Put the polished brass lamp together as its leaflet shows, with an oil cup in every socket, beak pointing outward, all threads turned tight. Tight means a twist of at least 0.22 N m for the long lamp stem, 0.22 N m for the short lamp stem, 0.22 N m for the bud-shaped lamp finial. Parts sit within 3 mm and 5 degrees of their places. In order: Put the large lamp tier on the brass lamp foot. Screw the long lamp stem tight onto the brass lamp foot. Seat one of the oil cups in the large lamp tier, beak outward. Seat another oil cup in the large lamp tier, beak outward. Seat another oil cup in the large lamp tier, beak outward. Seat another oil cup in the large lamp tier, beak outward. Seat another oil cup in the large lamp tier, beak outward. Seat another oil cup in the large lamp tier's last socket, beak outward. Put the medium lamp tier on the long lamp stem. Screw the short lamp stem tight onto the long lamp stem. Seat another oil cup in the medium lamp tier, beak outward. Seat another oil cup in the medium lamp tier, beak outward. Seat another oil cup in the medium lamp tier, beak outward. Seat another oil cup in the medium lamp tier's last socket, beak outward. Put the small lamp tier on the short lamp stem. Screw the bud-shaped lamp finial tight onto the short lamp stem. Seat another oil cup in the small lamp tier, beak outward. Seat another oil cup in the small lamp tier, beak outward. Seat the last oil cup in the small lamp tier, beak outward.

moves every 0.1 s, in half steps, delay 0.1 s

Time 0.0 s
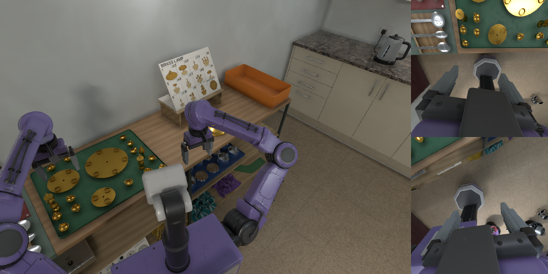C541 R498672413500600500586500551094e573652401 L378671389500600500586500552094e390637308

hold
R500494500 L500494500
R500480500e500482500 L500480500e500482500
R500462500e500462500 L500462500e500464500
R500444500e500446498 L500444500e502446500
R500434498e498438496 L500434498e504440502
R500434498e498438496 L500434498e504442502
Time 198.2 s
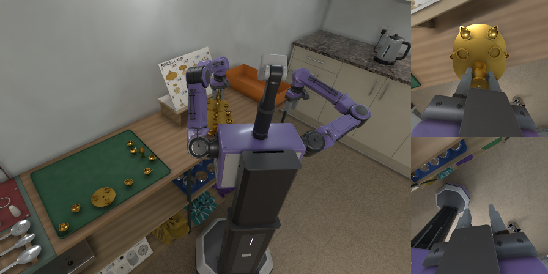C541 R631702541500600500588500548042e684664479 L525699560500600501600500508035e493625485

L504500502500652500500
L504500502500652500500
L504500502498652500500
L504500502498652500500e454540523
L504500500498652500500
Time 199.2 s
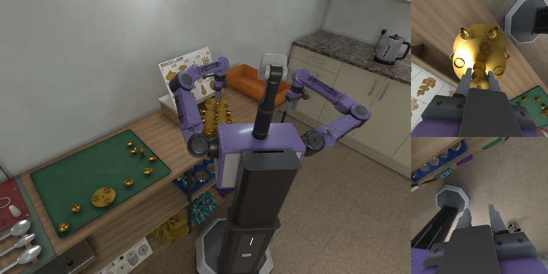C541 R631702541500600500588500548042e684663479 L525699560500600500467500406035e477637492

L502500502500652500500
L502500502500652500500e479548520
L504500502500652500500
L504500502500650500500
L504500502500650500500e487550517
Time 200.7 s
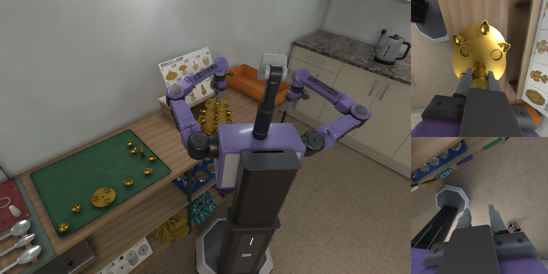C541 R631702541500600500588500548042e684663479 L525699560500600500456500590035e469658499

L502498502
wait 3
L502502502500478500511
L504502502498454500500
L504502502498418500500
L502502500500392500500
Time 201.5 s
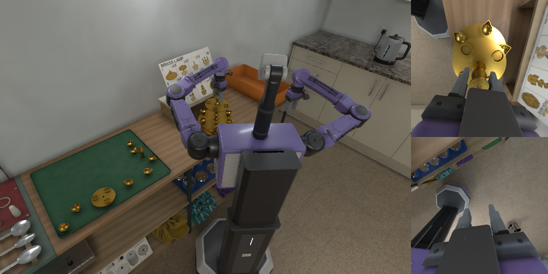C541 R631702542500600500588500548042e684663479 L525699561500600500444500583046e469658499

L500500498500372500500e507462489
L500500498500366500500
L500500498500362500500
L500500500500362500500e511460485
L500498500500362500500
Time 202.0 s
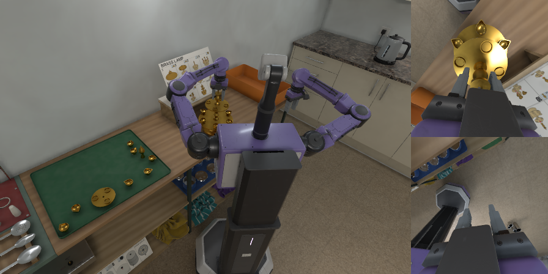C541 R631702542500600499588500548042e684663479 L526700561500600500400500500046e471648496

L500498500500362500500
L498498500500362500500e517460485
L498500500500362500500
L498500498500362500500
L500500500500362500500e523462482
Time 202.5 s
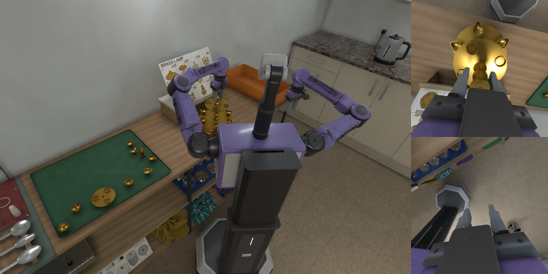C541 R631702542500600499588500548042e684663479 L525700561500600500443500418046e475640493

L500498500500362500500
L500498500500362500500
L498498500500362500500
L498500500500362500500e533466482
L500500500500364500500
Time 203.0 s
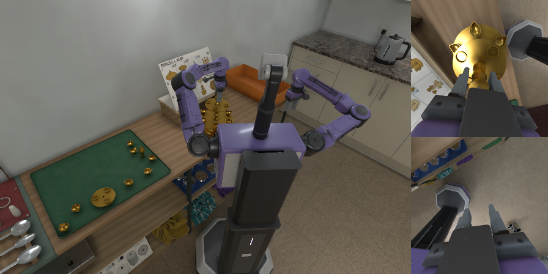C541 R631702542500600499588500548042e684663479 L525700561500600500525500403046e480634491

L500500500500364500500
L500498500500362500500
L498498500500362500500
L498498498500362500500e545474481
L498500498502362500500
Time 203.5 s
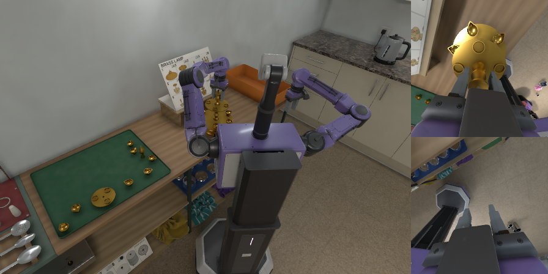C541 R631702542500600499588500548042e684663479 L525700561500600500597500474046e490626486

L500500500502362500500
L498500500500366500500
L500498500500384500500
L500498500500408500500
L500498500500436500500
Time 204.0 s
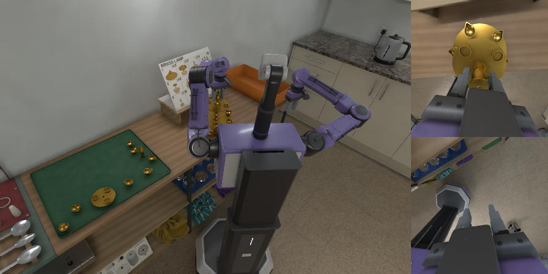C541 R631702542500600499588500548042e684663479 L525700560500600500585500552046e499623483

L498500500500464500485
L500500500500500500500
L500500500500538500500e478504506
L502500500500578500493
L502500500500610500500
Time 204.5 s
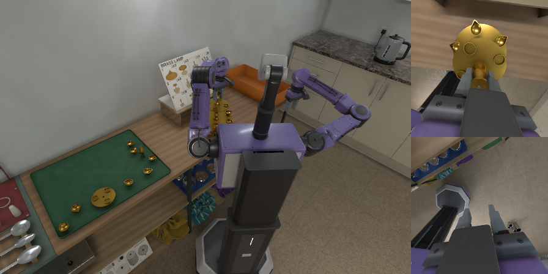C541 R631702542500600500588500548042e684663479 L525699560499600500580500560035e501622483

L502500500500628500500
L502500500500638500500
L502500500500640500500e443524520
L502500500500640500500
L502500500498640500500
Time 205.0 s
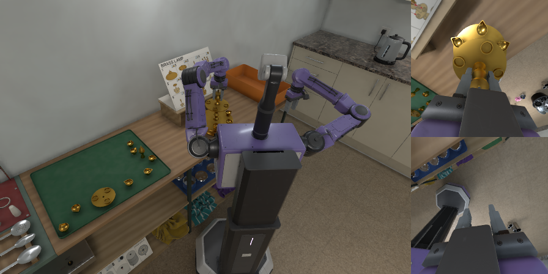C541 R631702542500600500588500548042e684663479 L525699560500600501594500467035e489626486

L502500500498640500500
L502500500498640500500
L502500500500640500504e455538521
L502500500500640500500
L502500500498640500500
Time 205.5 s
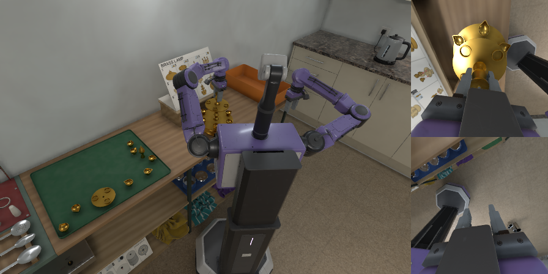C541 R631702542500600500588500548042e684663479 L525700560500600500526500403035e480633490

L502500500498640500500
L502500500498638500500e469544520
L502500500498638500500
L502500500498638500500
L502500500500640500500
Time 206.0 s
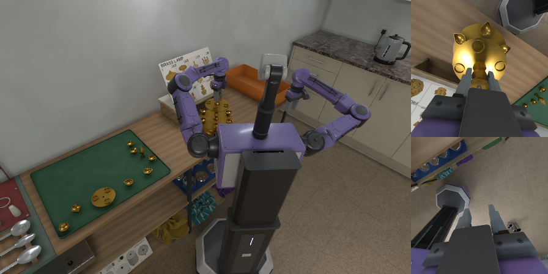C541 R631702542500600500588500548042e684663479 L525700560500600500435500424035e474641494

L502500500500640500500e481544517
L502500500500640500500
L502500500500640500500
L502502500500640500500e487544517
L502502500500640500500
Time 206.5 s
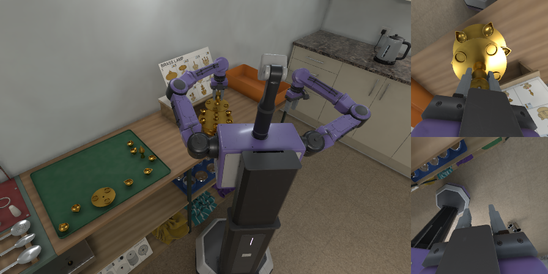C541 R631702542500600500588500548042e684664479 L525700560500600500400500501035e471647496

L502502500500640500500
L502502500500636500500e493544515
L502500500500618500500
L502500500500594500500
L502500500500558500500
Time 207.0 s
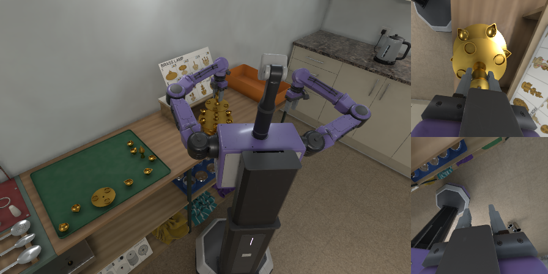C541 R631702542500600499588500548042e684663479 L525700560500600500440500580035e469656499

L502500500500530500500
hold
hold
hold
hold
L500500500500478502511
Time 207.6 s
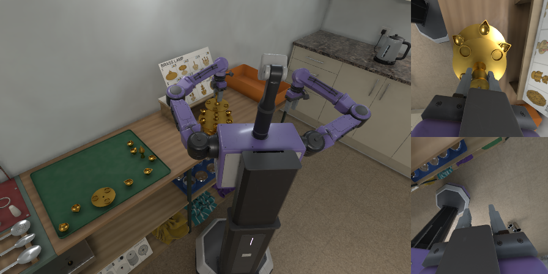C541 R631702542500600500588500548042e684663479 L525700560500600500456500590035e469658499

L500500500500454502500
L502500500500418500500e504480494
L502500500500392500500
L500500500500374500500
L498500500500366500500e507460487
